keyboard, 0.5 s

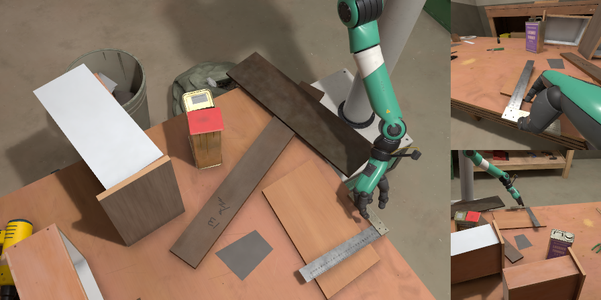R 454 1314 543, 27 85 -45, -86 0 -51, 26, tips 21 26 154, 22 90 155, 8 55 93. Camera 1377, -1 86 50, 100 1 0

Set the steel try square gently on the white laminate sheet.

> d2 f21 j7 x1
